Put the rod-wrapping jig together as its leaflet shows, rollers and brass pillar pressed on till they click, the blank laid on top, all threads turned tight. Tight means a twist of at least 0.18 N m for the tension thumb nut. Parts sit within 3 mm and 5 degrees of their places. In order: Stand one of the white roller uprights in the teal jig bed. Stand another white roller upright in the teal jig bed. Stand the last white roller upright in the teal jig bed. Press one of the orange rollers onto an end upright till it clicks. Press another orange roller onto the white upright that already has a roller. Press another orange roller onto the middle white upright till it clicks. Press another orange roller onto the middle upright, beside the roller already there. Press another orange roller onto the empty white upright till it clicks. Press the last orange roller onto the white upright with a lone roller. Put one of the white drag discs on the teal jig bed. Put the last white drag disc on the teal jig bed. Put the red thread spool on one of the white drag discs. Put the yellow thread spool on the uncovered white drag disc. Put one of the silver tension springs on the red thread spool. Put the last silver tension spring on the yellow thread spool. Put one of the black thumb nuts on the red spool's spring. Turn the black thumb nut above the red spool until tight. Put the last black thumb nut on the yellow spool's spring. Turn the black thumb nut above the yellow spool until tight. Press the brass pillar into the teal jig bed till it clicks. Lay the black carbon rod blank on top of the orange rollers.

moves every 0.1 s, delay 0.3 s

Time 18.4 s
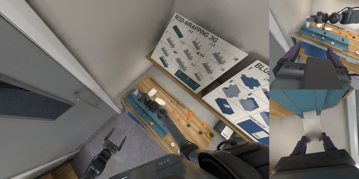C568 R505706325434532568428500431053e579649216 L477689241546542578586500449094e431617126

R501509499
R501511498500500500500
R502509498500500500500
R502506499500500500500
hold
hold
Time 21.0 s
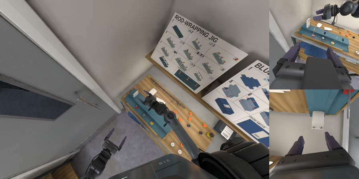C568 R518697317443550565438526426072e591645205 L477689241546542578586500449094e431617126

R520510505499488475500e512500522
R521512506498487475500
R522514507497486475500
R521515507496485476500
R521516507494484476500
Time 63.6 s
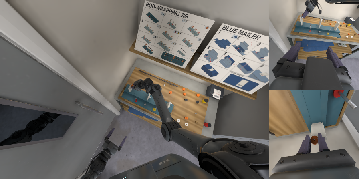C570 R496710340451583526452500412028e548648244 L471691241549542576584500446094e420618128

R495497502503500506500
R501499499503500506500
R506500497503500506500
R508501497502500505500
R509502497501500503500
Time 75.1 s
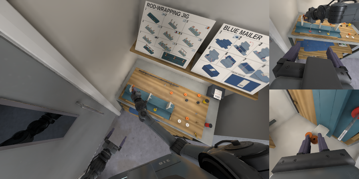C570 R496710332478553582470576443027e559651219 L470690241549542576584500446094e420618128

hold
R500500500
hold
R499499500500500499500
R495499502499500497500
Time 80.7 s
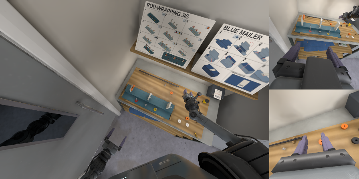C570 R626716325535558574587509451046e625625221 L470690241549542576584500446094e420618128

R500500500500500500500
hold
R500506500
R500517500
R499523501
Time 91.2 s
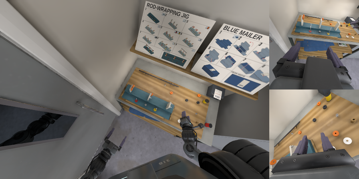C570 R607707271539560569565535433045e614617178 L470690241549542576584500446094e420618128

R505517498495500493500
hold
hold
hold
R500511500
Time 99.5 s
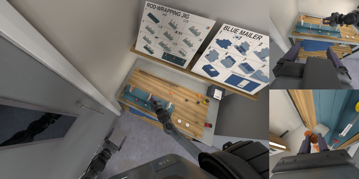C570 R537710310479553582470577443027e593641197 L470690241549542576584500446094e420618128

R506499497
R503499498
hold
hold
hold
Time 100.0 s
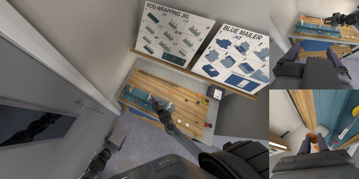C570 R540710309479553582470577443027e595640196 L470690241549542576584500446094e420618128

hold
R502496493
R503491486e504493486
R501488482e503491483
R497487483
R497491490
hold
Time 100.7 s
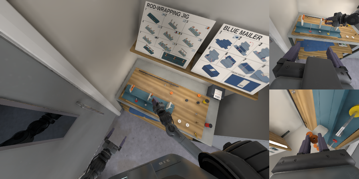C570 R541708306479553582470576443027e596638193 L470690241549542576584500446094e420618128

hold
hold
R503506507
R506512513
R505512515
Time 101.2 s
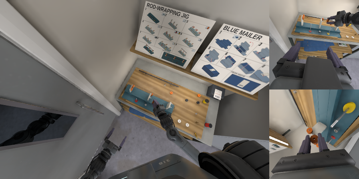C570 R540704301479553582470577443027e597636189 L470691241549542576584500446094e420618128

R502510512
R497506509
R493503507
R492501505
R493500503
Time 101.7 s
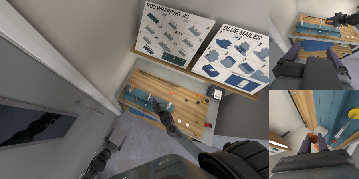C570 R542709307479553582470577443027e596639194 L470691241549542576584500446094e420618128

R495500503
R496500503
R496500502
R495500501
R494500502
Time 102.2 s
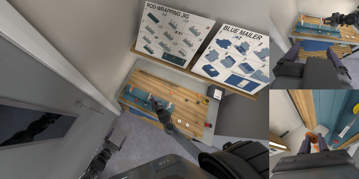C570 R538710310479553582470577443027e593641196 L470691241549542576584500446094e420618128

R493499504
hold
R498500501
hold
hold
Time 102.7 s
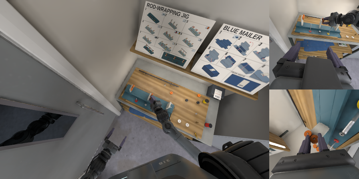C570 R536710311479553582470577443027e591642198 L470691241549542576584500446094e420618128

hold
hold
R500500500500500500510
R500500500500500500507
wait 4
R503500499
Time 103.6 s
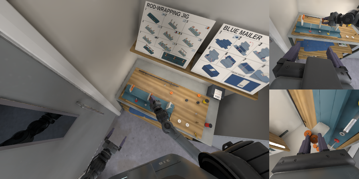C570 R535710311479553582470577443027e591642198 L470691241549542576584500446094e420618128

R508501497
R512501495
R512501495
R509501496
hold
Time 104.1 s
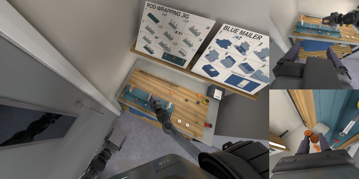C570 R537710311479553582470577443034e592642197 L470691241549542576584500446094e420618128

hold
R500500500500500500478
hold
hold
hold
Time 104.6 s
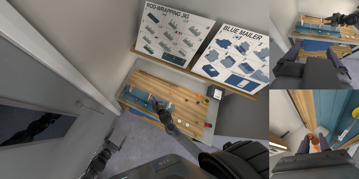C570 R540710309479553582470577443034e594640196 L470691241549542576584500446094e420618128

hold
hold
R499500500
R495500502
R491499504
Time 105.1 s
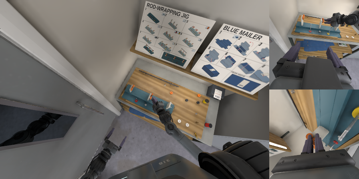C570 R541710309479553582470577443012e595640196 L470691241549542576584500446094e420618128

R489498506
R489497506
R485496508
R480496510
R476495511
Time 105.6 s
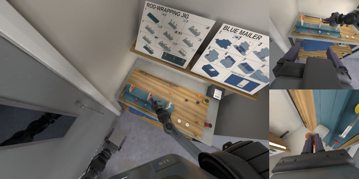C570 R538710310480553582470577443012e592641197 L471691241549542576584500446094e420618128

R473494512
R473494512
R475495511
R483498506
R492500501502497505528
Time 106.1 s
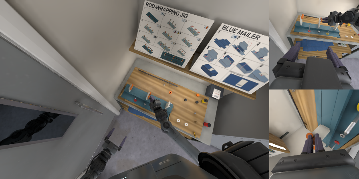C570 R537709312483555582471577442012e589643199 L471691241549542576584500446094e420618128

R500501496502497504500
R507500492
R509494486
R508490483
R504493488
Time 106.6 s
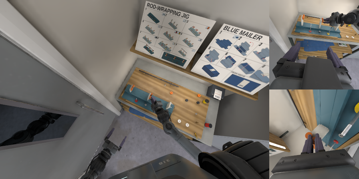C570 R538710310480553582471577443012e592641197 L470690242549542576584500446094e420618128

hold
hold
hold
R500500500
hold
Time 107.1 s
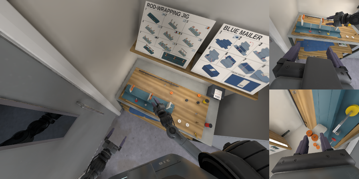C570 R541707304479553582470577443040e597637192 L470690241549542576584500446094e420618128

hold
R507491498500500498506
R516482497500501494500
R531482501499501486500
R544485507498501479500
R554490511497501477500
R560494511496500478500
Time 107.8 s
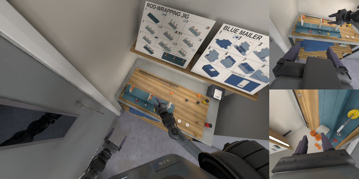C570 R544703303481554582473578443045e599635190 L470691241549542576584500446094e420618128

R562498511495500479500
R562500511495500480500
R561502511495500481500e520490510
R562503511494500482500e518490512
R562505511493500482500
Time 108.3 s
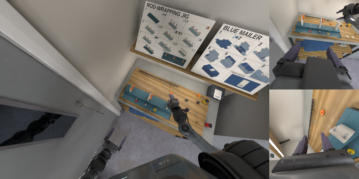C570 R574698307506563578505578437046e611630193 L470691241549542576584500446094e420618128

R561506511492500482500
R560507511492500483500
R560508511492500483500
R560510511491499483500
R560513510489499484500
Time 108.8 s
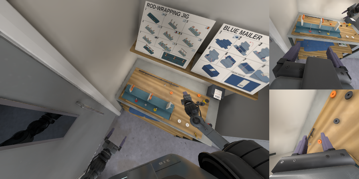C570 R612700313530567568533560427046e622623200 L470690241549542576584500446094e420618128

R560515511489500484500
R558517510488500483500
R554522509487499483500
R548527508486499484500
R533527506488500487500
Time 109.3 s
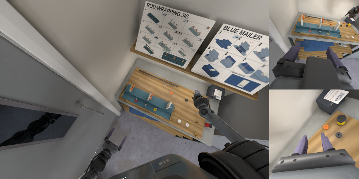C570 R646707319551566555549531418046e629620213 L470690241549542576584500446094e420618128

R517524503491500491500
R506516501495500495500
hold
hold
hold
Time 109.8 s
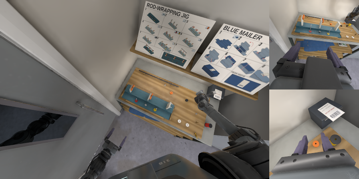C570 R665720321565563542553502415046e625625231 L470690241549542577584500446094e420618128

hold
hold
R499500500
hold
R499500500
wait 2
R500511500
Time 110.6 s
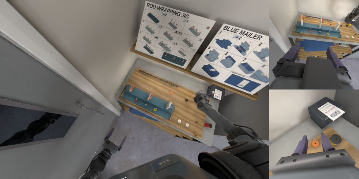C570 R665721321566563541553500415046e624626232 L470690241549542576584500446094e420618128

R499522500
R497523501
R499519501
R500515500
R500512499500500500471
R499507499
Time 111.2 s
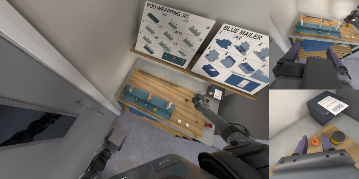C570 R664728322566563541553500415046e619630236 L470690241549542576584500446094e420618128

hold
R501500500
hold
hold
R500498500
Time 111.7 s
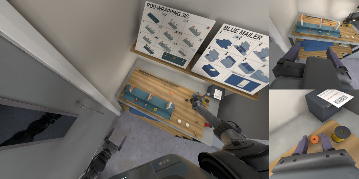C570 R664734322566563541553500415039e615633239 L470690241549542576584500446094e420618128

R500489500500500501500
R499478499501501503500e518489482
R492470496504503511500e526483468
R481466492506504519500e527479457
R471467488507505524500
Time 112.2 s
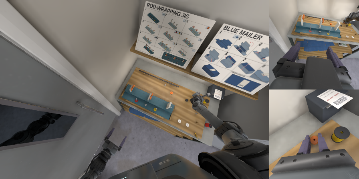C570 R664732322566563541553500415027e617632238 L470690241549542576584500446094e420618128

R464471485507506527500
R459477483506507528500
R457480482504508528500
R454483480502509528500
R453486479501509528500
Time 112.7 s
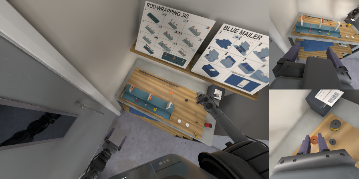C570 R654716318548576544543523413027e626623215 L470690241549542576584500446094e420618128

R452489479499510528500
R451490479497510528500
R451491480496510528500
R452493480494510528500
R453495481492510528500e488509501
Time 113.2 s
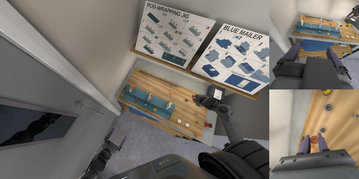C570 R627705306508589545507545411027e617628200 L470690241549542576584500446094e420618128

R454496482491510527500e488509502
R456499483490509527500e498503504
R462500484489508526500e512494505
R473502489489507522500e517490508
R483504493491505516500e515491510
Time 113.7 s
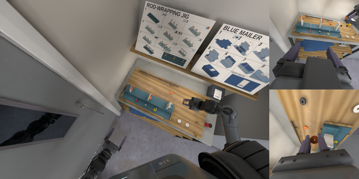C570 R601701297471588538469529409027e610632198 L470691241549542576584500446094e420618128

R490503497494503510500e511494507
Re508495504
R499501499
R499501499500500501500
hold
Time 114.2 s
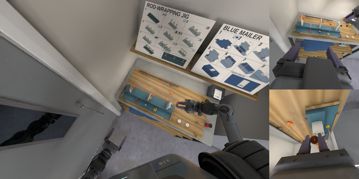C570 R588702292445578530454501411027e617628201 L470691241549542576584500446094e420618128

hold
R500509501
R500518501
R499519502
R498516502
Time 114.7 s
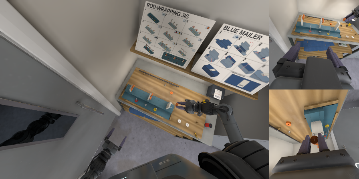C570 R588702291444578529453500411027e618628201 L470690241549542576584500446094e420618128

R497510502
R495504502
R495502502
R494501502
R495500502
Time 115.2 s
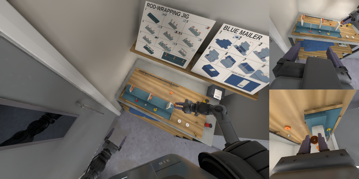C570 R587710292444577530454500411027e616630204 L470690241549542576584500446094e420618128

R496499503
R496499503
R495499502
R494500502
R493500504
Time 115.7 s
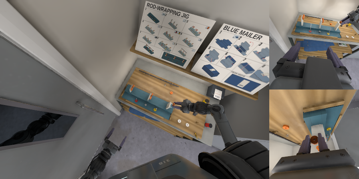C570 R584711294444578529453500412027e615631205 L470690241549542576584500446094e420618128

hold
R498499501
hold
hold
R500500500500500500510
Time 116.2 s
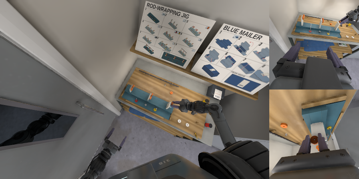C570 R581711295444578529454500411027e614632206 L470690241549542576584500446094e420618128

R500500500500500500506
hold
hold
R501500500
R505500498
R509501496
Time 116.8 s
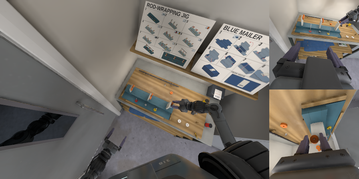C570 R581710295444578529453500411037e614632206 L470690241549542576584500446094e420618128

R510501495
R509501495
hold
R501500499
hold
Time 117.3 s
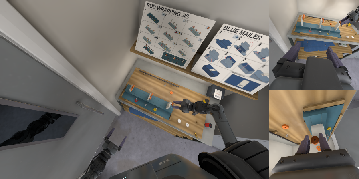C570 R584711294444578529453500411033e615631205 L470690241549542576584500446094e420618128

R500500500500500500478
hold
hold
hold
hold
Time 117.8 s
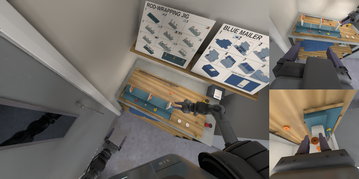C570 R586711293444578529454500411033e616631204 L470690241549542576584500446094e420618128

hold
R498500501
R494499503
R491499505
R489499506
R488499506
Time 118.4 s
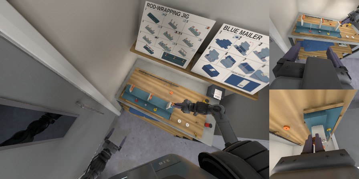C570 R585711293444578529454500411011e616631205 L470690241549542576584500446094e420618128

R484499508
R481499510
R477499511501500502500
R475500512
hold
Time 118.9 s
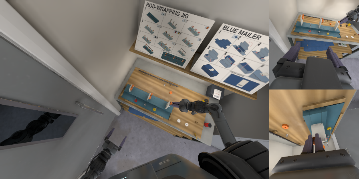C570 R582710295446579529453500412011e614632206 L471691241549542576584500446094e420618128

R481500508
R490501503
R499501499502500504528
R507499496
R512494494
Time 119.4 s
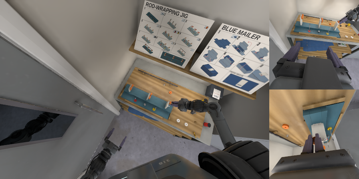C570 R582710295447580528453500412011e614632207 L471691241549542576584500446094e420618128

R514486493
R510486494
R504493498
hold
hold
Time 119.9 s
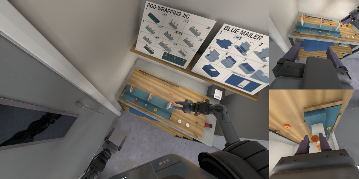C570 R586708293445578530453500412036e617629203 L470690241549542576584500446094e420618128

hold
hold
R504493498501499498506e500499495
R508487497502498496500
R507490501505497492500
R503494507507495487500
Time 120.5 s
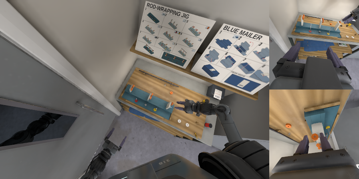C570 R588705292444578530453500412039e618628202 L470690241549542576584500446094e420618128

R500498512509493482500
R501499518510492478500
R502501521509491475500
R503502523508490475500
R503504524507490475500
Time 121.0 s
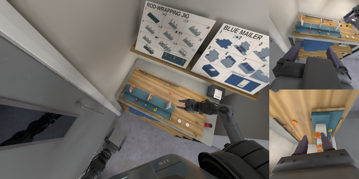C570 R591701294459584534462518409045e619626199 L470690241549542576584500446094e420618128

R502505525506490474500
R502507525504489474500
R502508526502489474500
R502509526501490474500
R502511524499491474500
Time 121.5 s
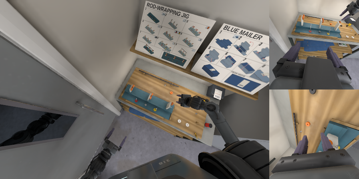C570 R592703307495591541495541409045e619628205 L470690241549542577584500446094e420618128

R503513523498491474500
R503514522497491475500
R503518520495492475500
R502522518493492475500
R500523514493493477500
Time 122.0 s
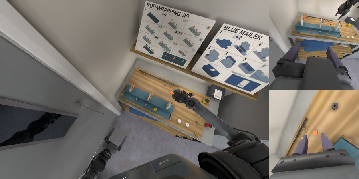C570 R593708319528586542529534411045e625626230 L470690241549542577584500446094e420618128

R499523509494495482500
R499515504497497490500
hold
hold
R500500499499500500500
